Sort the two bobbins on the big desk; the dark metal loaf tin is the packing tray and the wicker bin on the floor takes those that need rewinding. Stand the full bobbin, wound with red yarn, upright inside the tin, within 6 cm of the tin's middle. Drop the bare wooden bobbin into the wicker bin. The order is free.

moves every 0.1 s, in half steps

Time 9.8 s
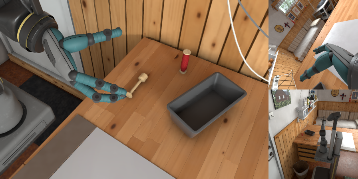C551 R493565316598513514507542409081t513490603i518589604m503590605e376562372

R501500502
R504500502
R511504504501496502500
R523512507501490502500
R538522513501484504500
R555534521501478507500
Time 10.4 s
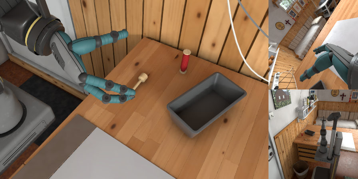C551 R497568318597514519512542410081t513490603i518589604m503590605e377561369

R573548531502472512500
R589566545501466514500
R604586561496462518500e573482427
R613606579491458520500e589488435
R617626599483454524500e607496451
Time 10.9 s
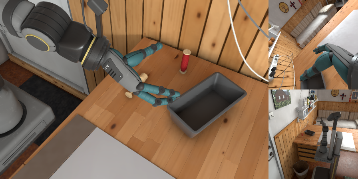C551 R516584329587526543529543415081t513490603i518589604m503590605e389557356

R613642620476452524500e618504475
R602652639469452525500e625514500
R589658651463452524500e624524527
R571658661455450520500e615532552
R552652663450450517500e600540571
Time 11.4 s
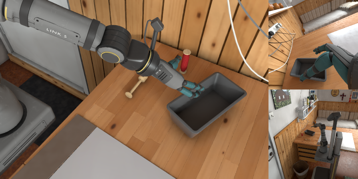C551 R533613355564549559549532419081t513490603i518589604m503590605e414560356

R536640658447450514500e583544585
R521624649448452508500e564548590
R510604632450456504500
R501584614457462501500
R496562592463470499500
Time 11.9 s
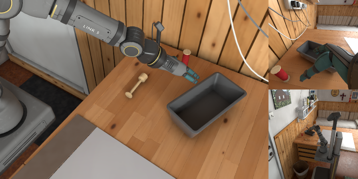C551 R538639384541574553573509432081t513490603i518589604m503590605e428569373

R496544569473478498500
R498526542483486498500
R499512521492492499500
hold
hold
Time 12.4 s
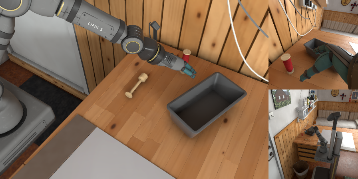C551 R537645393536580548580500440081t513490603i518589604m503590605e429573380

hold
hold
R503506520t500503501i500497501m500497500
R508514542t500509501i500491501m500491500
R517522566498502501500t500512501i500489501m500488500
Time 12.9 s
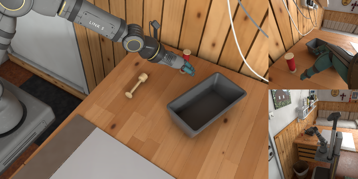C551 R538647397536580548580500440076t513495605i518583606m503584605e429574382

R524524575t500512500i500488500m500488500
R530524573498502501500t500511500i500490500m500488500
R530520563t500510500i500494500m500496500e515558552
R527516547t500503500i500499500m500499500
R523512535t500506500i500498500m500498500
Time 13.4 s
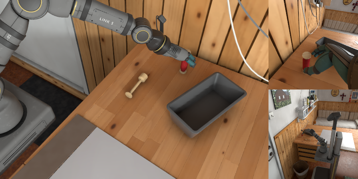C551 R544651410536581547579500439052t513508605i518572606m503574605e432585393

Rt501519497i500488499m500492499
R507504509t500499500i500498500m500498500
R502500503m500499500
hold
Rt500495500m500501500
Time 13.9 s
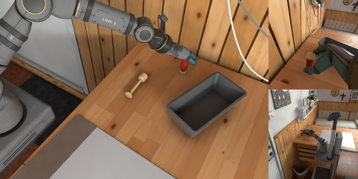C551 R545652412536581547579500439049t513509605i518570606m503570605e433588395

hold
Rt500506500i500494500m500494500
Rt500512500i500489500m500488500
Rt500512500i500488500m500488500
Rt500511500i500487500m500488500
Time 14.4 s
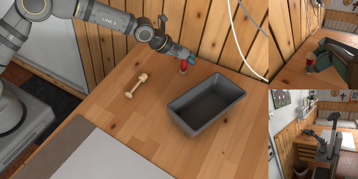C551 R545652412536581547579500439029t513518605i518560606m503560605e433588395

Rt500510500i500494500m500495500
Rt500503500i500494500m500495500
Rt500501499i500496499m500499500
Rt500504498i500493498m500498499
Rt501510497i499492497m500498499
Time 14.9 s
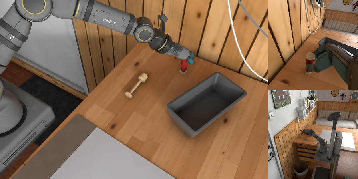C551 R545652412536581547579500439023t512520604i518555606m504555605e433588395

Rt501513497m500497499
R500492500i499493498
R499478498
R501458494i500492498
R503440490
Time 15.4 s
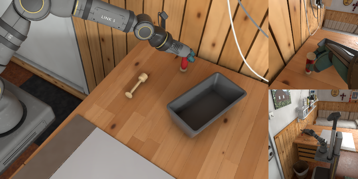C551 R545648412536581547579500439021t513521604i517555605m503554605e432587394

R505432483
R507432479
R505446481
hold
R501486494
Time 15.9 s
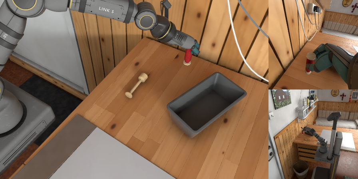C551 R546637408536581547579500439021t512521604i518555605m503554605e431582391

hold
hold
hold
R507486477500504500500
R512474450500508500500
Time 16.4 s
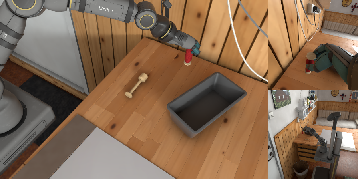C551 R546636407536581546579500438021t512521604i518555605m503554605e431582391

R519460418500514500500
R523458400500520500500
R526462388500524500500
R527470382500526500500
R527484376500528500500
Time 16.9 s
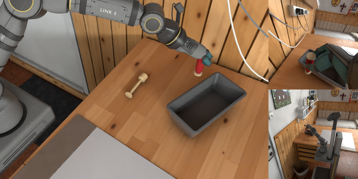C551 R551629387542581541570500428021t512521604i518555605m503554605e433580385

R527500379500526500500
R524530392500522500500
R520558410500518500500
R514580440
R508586465
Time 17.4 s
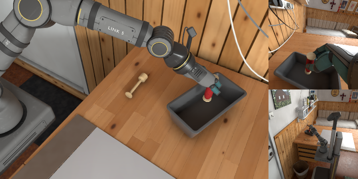C551 R556637365548581535558501419021t512521604i518555605m503554605e440583381

R503582488
R501570494
R500554500
R500540500
R498522501
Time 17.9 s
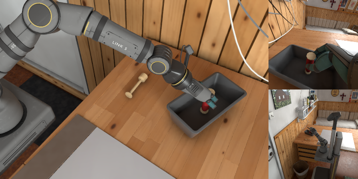C551 R556650364548581535558500418021t512521604i518555605m503554605e443588381

hold
hold
hold
hold
Rt501505499i500496499m500498499
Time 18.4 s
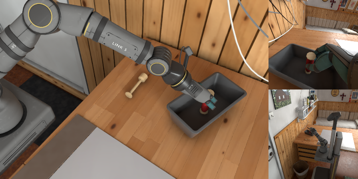C551 R556651364548581535558500418021t513521604i518555605m503554605e443588381

Rt500499500i500499500m500499500
R500498500i500501500m500501500
Rt500499500i500502500m500502500
Rt500498500i500503500m500503500
Rt500497500i500503500m500504500
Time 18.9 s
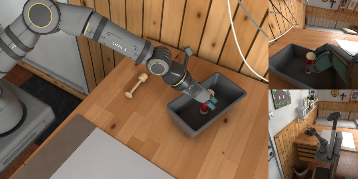C551 R556651364548581534558500418025t513519604i518557606m503556605e443588381

Rt500492500i500509500m500510500
R501500502t500491500i500510500m500512500
Rt500493500
hold
hold
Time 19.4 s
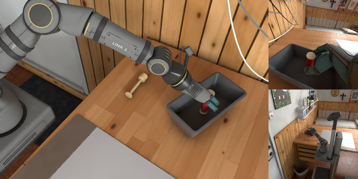C551 R556651365548581534558500418045t512510604i518568606m503568605e443588381

R487478490
R471454482
R442432482500496500500
R417428489498488501500
R396452516497482502500
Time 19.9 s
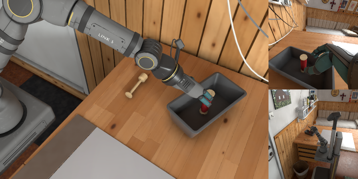C551 R546640362547581536561500420046t512510604i518568606m503569605e436578379

R383484542497476505500
R379510563497472505500
R378522571497470505500
R379528576497468505500
R379532576497470505500
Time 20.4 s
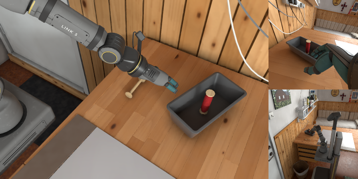C551 R524642373539582541573499432046t512510604i518568606m503569605e418564374

R383536575497472505500
R391538568495474504500
R406536559497478502500
R423532548497484502500
R450520530
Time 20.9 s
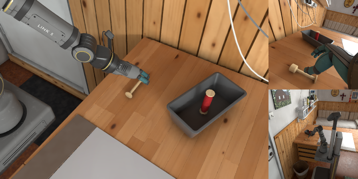C551 R501650388529584545584499446046t512510604i518568606m503569605e406560372

R475510517500496503500
hold
hold
hold
hold
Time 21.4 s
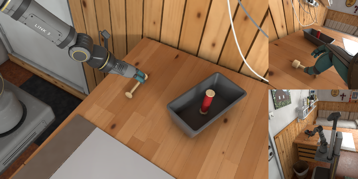C551 R499650389528585545585500447046t512510604i518568606m503569605e404560373

hold
R510512515498500501500
R519526531496500501500
R529544546492500503500
R534556552492500503500
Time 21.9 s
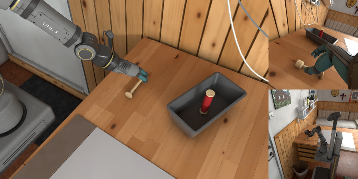C551 R502655394527586543585500447046t512510604i518568606m503569605e407563378

R531560549495500504500
R525558541497500502500
R518548529
R511536520
R506522511
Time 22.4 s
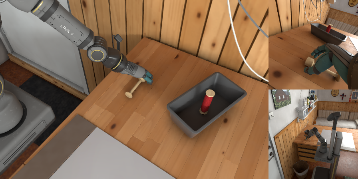C551 R506665401526587541585500447046t512510604i518568606m503569605e415570388

hold
hold
hold
Rt500504500i500497500m500497500
Rt500510500i500492500m500492500
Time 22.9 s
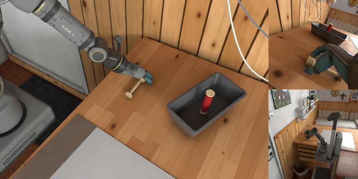C551 R506666401526587541585500447044t512511604i518567606m503568605e416571389

Rt500513500i500488500m500488500
Rt500512500i500487500m500488500
Rt500510500i500494500m500489500
Rt500498500i500498500m500495500
Rt501503499i499496499m500500499
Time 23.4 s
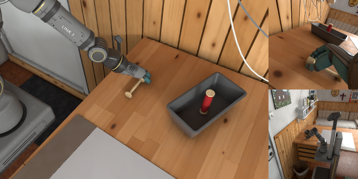C551 R506666401526587541585500447025t513519605i518557606m503556606e416571389

Rt501508497i499493498m500500498
R501498502t501514497i499492498m500499499
R503486500t501512497
R501470502t501512497m500497499
R498450501i500491498
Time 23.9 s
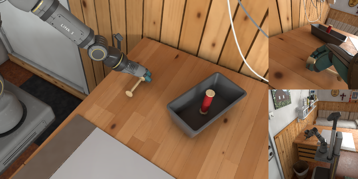C551 R507664401526587541585500447023t513522604i517556606m503557605e415570389

R492436503
R489432506
R487438510
R491458507
hold
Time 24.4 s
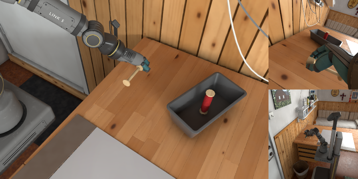C551 R504652402526587541585500447022t513521604i518556606m503557605e405567388

hold
hold
hold
R481498521500494500500
R458496541500486500500
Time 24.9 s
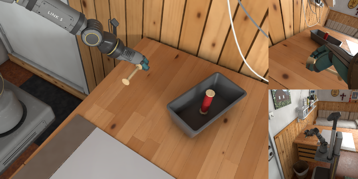C551 R503651404525587542586500448022t513521604i518556606m503557605e404567388

R433494563500478500500
R419494575501472502500t500511497
R412494582503466500500
R410496586503462500500
R410498586503458500500
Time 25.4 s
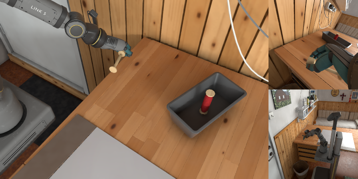C551 R486650420516587547595500468022t512521604i518555606m503557605e394564384

R410500586501458502500
R410502586503458500500
R410502586503458500500
R410504586503460500500
R412504585503464500500
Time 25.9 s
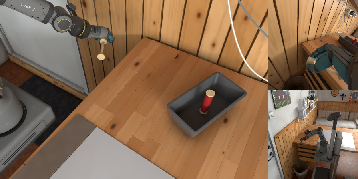C551 R467650438501586551600500497022t512521604i518555606m503557605e391561378

R418504577501470502500
R430504566500476500500
R454502544
hold
R493500508
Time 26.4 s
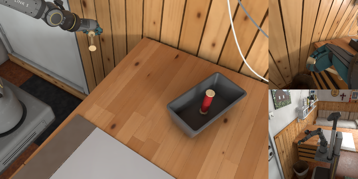C551 R455651449495586551599500510022t512521604i518555606m503557605e388562379

hold
R502500499501500502500
hold
Rt502511498
hold
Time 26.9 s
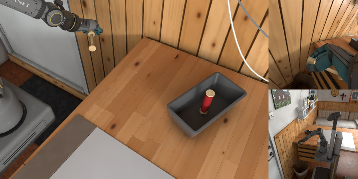C551 R455651449495586551599500510022t512521604i518555606m503557605e389562379

R502516503
R505546506
R509580511499498498500
R511610514
R511626517e546560594
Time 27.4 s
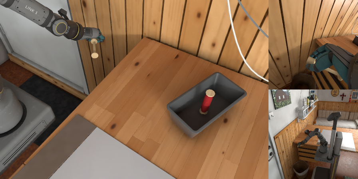C551 R456664451495586551599499511022t512521605i518555606m503557605e394565386

R511636517498498501500
R508638517
R510638515498498501500
R508638514
R509638511497498500500
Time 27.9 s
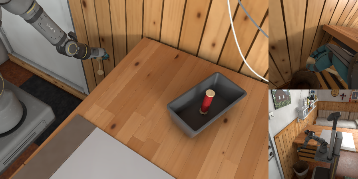C551 R458693455494587549599500512022t512521605i518555606m503557605e403583405

R507636509
R507636509e518622555
R506636508497500500500e513626546
R505638506e510630535
R504638505e509632524
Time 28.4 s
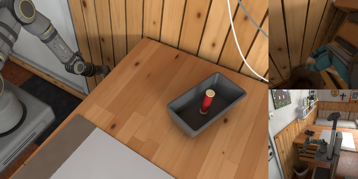C551 R459722457494588548599500512022t512521605i518555606m503557605e407607417

R502638503
R504636502
R503636500
R502632499
R499626498
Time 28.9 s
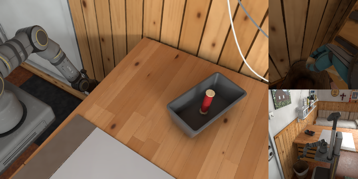C551 R460750457494588548599500512022t512521605i518555606m503557605e410635416

R500610500
R500594500
R500566500
R498538501
hold
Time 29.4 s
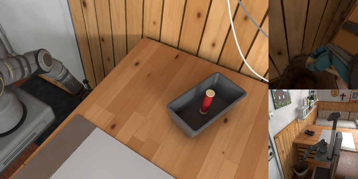C551 R460766457494588548599500512022t512521605i518555606m503557605e410655409

R501502502500498500500
hold
R500498500
hold
Rt502508498i499494498m500498500
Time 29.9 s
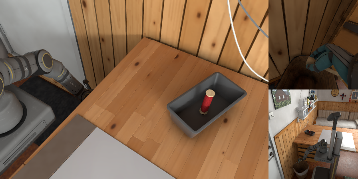C551 R460766457494588548599500513022t512521605i518555606m503557605e411655408

R500498500t501503500i500498500m500499500
Rt500499500i500501500m500501500
R501496502t500499500i500501500
Rt500498500i500502500m500502500
R502494499t500498500i500503500m500503500
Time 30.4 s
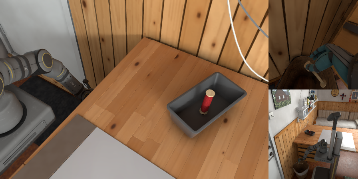C551 R460766457494588548599500513025t512519605i518557606m503558605e411655409

R502492499t500494500i500508500m500507500
R502472499t500490500i500512499m500512500e491472517
R500450500t500485500i500515499m500516500
R500420500t500483500i500517499m500518500
R500404500t501482499i500518500m501518500
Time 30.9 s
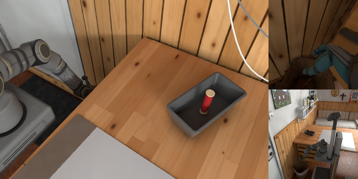C551 R460757457494588548599500513062t512503605i518576605m503578605e409648413

R500404500t501484498i500514499m501515500
R500418500i500509499
R500446500i500504499
Ri500503499
hold
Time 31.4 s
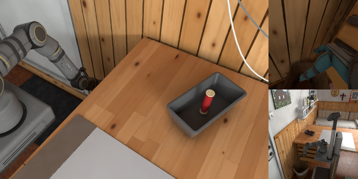C551 R460744457494588548599500513081t513490603i518588605m504589605e409632417

R500498500
hold
hold
hold
hold
